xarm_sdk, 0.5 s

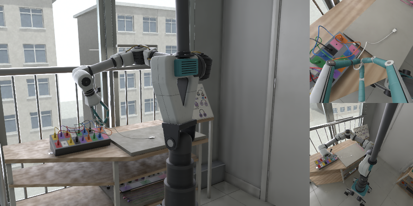R 533 6 161, 14 -46 -88, -98 7 -19, 6, tips 0 -9 198, 9 4 199, -8 6 198. Base. Camera -628 870 533, 65 -74 -18, -75 -66 -1
arm.set_servo_cartesian([532.7, 6.3, 161.3, -167.6, -25.9, -99.7])
arm.set_gripper_position(31)
arm.move_thumb(0.0, -9.0, 198.0)
arm.move_index(9.0, 3.6, 198.5)
arm.move_middle(-8.0, 6.2, 198.5)
base.move(0.0, 0.0, 0.0)

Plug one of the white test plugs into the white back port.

arm.set_servo_cartesian([598.5, 56.8, 192.0, -160.0, -3.9, -99.8])
arm.set_gripper_position(0)
arm.move_thumb(1.0, -4.9, 197.0)
arm.move_index(-7.0, -0.4, 192.5)
arm.move_middle(2.6, 0.2, 194.4)
